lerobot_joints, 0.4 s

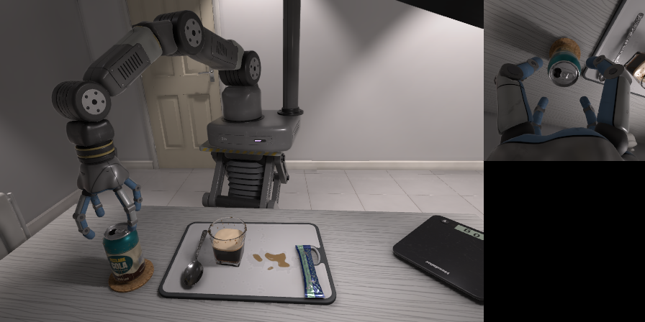R joints 11 63 56 0 60 -89, 525 -102 151, 0 0 -100, 22 98 0, 84, tips 0 -49 123, 49 0 123, 0 49 123, -50 0 123. Torso joints 268. Camera 854 290 440, -87 -32 -38, -32 95 -6
{"j1.pos": 11.4, "j2.pos": 63.1, "j3.pos": 56.0, "j4.pos": -0.2, "j5.pos": 60.5, "j6.pos": -88.6, "grip.pos": 67, "thumb_x.pos": 0.0, "thumb_y.pos": -48.9, "thumb_z.pos": 123.1, "index_x.pos": 49.1, "index_y.pos": 0.0, "index_z.pos": 123.2, "middle_x.pos": 0.0, "middle_y.pos": 48.6, "middle_z.pos": 123.5, "ring_x.pos": -50.1, "ring_y.pos": 0.0, "ring_z.pos": 123.3, "t1.pos": 268.5}

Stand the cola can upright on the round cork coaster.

{"j1.pos": 11.6, "j2.pos": 71.2, "j3.pos": 53.6, "j4.pos": 0.3, "j5.pos": 54.9, "j6.pos": -89.0, "grip.pos": 64, "thumb_x.pos": 0.0, "thumb_y.pos": -49.6, "thumb_z.pos": 123.1, "index_x.pos": 45.3, "index_y.pos": 0.0, "index_z.pos": 123.2, "middle_x.pos": 0.0, "middle_y.pos": 45.6, "middle_z.pos": 123.5, "ring_x.pos": -46.4, "ring_y.pos": 0.0, "ring_z.pos": 123.3, "t1.pos": 268.4}
